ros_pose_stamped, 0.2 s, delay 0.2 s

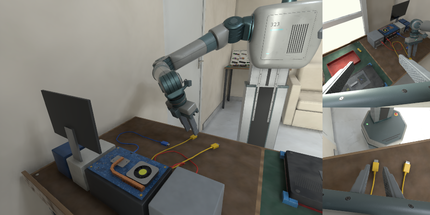R 492 -381 49, -38 23 -90, 53 85 0, 37. L 551 30 406, 51 -58 -64, -68 -73 12, 128. Base. Camera 1118 -269 400, -87 -35 -36, -35 93 -5
right_pose: {position: {x: 0.4924, y: -0.3807, z: 0.0485}, orientation: {x: -0.266, y: -0.937, z: -0.063, w: 0.219}}
right_gripper: {position: 0.0366}
left_pose: {position: {x: 0.5515, y: 0.0297, z: 0.4060}, orientation: {x: 0.852, y: -0.308, z: 0.371, w: 0.205}}
left_gripper: {position: 0.1280}
base: {forward: 0.0000, left: 0.0000, turn_left: 0.000}

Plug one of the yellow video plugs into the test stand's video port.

right_pose: {position: {x: 0.4820, y: -0.3757, z: 0.0181}, orientation: {x: -0.262, y: -0.938, z: -0.062, w: 0.220}}
left_pose: {position: {x: 0.5515, y: 0.0295, z: 0.4060}, orientation: {x: 0.852, y: -0.308, z: 0.371, w: 0.205}}
base: {forward: 0.0002, left: 0.0000, turn_left: 0.000}
